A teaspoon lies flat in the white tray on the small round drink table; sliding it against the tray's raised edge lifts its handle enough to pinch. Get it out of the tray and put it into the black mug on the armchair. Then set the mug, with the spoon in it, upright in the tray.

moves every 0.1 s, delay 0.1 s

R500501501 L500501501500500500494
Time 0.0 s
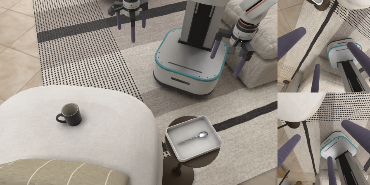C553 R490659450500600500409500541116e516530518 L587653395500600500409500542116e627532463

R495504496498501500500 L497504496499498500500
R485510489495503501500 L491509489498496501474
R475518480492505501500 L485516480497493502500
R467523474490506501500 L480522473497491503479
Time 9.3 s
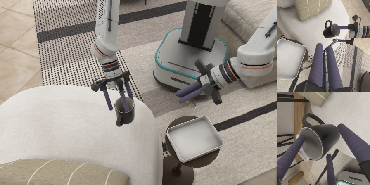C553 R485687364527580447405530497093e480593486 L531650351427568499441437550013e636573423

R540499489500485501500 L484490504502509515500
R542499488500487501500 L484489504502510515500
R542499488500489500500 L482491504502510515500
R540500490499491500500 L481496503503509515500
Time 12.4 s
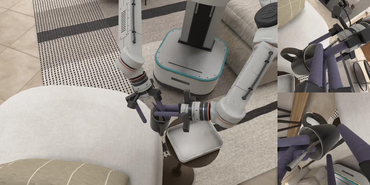C553 R517687354542581459411529466093e496603474 L513674353409534524485419556013e622622417

L501501503500500500500
hold
L500499502
hold
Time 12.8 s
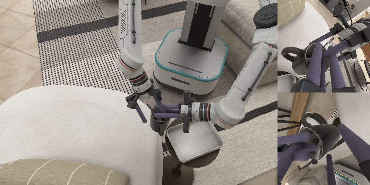C553 R517687354542581459411529466093e496604474 L514675353409534524485419556020e622622417

hold
hold
L513496499
L526492496500500500511
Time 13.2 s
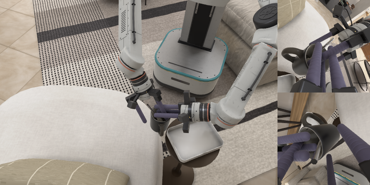C553 R517687354542581459411529466093e496604474 L514674353409534524485419556020e622622417

L537488492
R503499501 L541487491500500500523
R512499497500503500500 L545486490
R523499493499506500500 L547486490500501500511
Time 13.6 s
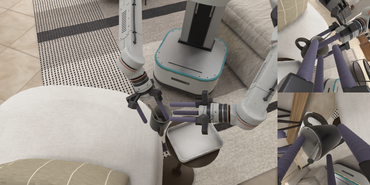C553 R518687354542581459410529466093e496604474 L530669349409533523484419556043e634617414

R536500489499508500500 L547486490
R542500487500509500500 L546488489500500500510
R545501486500510500500 L545487489
R545501486499510499500 L546487490500500499511
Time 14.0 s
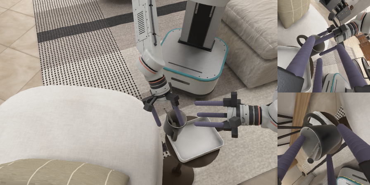C553 R537688347535581454406529480093e509600469 L553663342408533523485419556064e650612414

R544502486499510499500 L545488490
R540505487499509500500 L542488490500501500504
R532514490499507500500 L533490493
R522521494499505500500 L522494496
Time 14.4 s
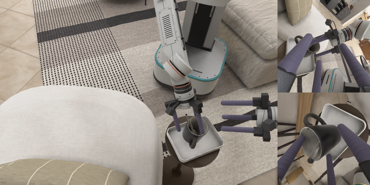C553 R554691341529581449405529492093e525603465 L571658337409534523484419556080e657611414

R510521498 L510497499
R502516500
R499510501499500499500
R499507502500500500518 L500500503
